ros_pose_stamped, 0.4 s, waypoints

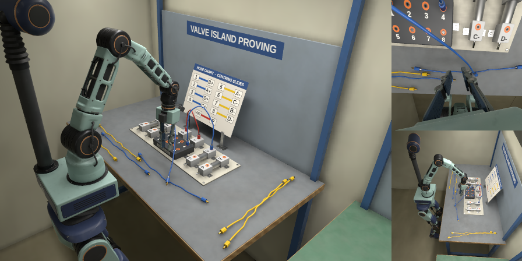R 433 66 135, -12 -4 -99, 33 -94 0, 30. Base. Camera -257 -981 899, 56 67 -48, 77 -63 2
pose: {position: {x: 0.4329, y: 0.0662, z: 0.1351}, orientation: {x: 0.984, y: 0.168, z: -0.061, w: 0.009}}
gripper: {position: 0.0298}
base: {forward: 0.0000, left: 0.0000, turn_left: 0.000}

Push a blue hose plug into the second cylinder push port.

pose: {position: {x: 0.4048, y: 0.0117, z: 0.1209}, orientation: {x: 0.948, y: 0.263, z: -0.175, w: 0.046}}
